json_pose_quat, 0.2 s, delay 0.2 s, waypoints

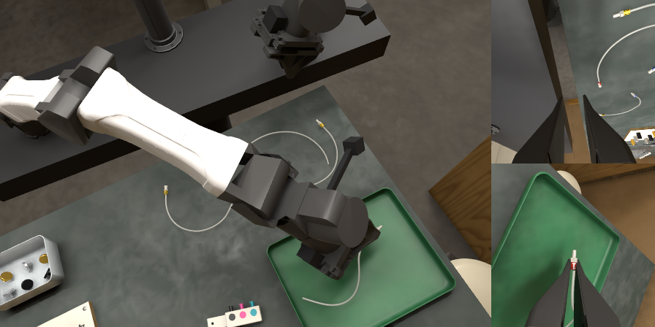R 505 205 57, 43 49 -76, 69 37 62, 6. L 193 197 115, 2 -49 -87, 100 4 0, 22. Camera 573 29 637, -41 5 -91, 35 93 -11
{"right": {"position": [0.505, 0.205, 0.057], "rotation": [0.074, 0.452, 0.823, 0.337], "gripper": 0.006}, "left": {"position": [0.193, 0.197, 0.115], "rotation": [0.182, 0.673, 0.696, -0.173], "gripper": 0.022}}

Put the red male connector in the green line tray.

{"right": {"position": [0.502, 0.207, 0.019], "rotation": [0.077, 0.454, 0.823, 0.334], "gripper": 0.000}, "left": {"rotation": [0.181, 0.673, 0.696, -0.173]}}
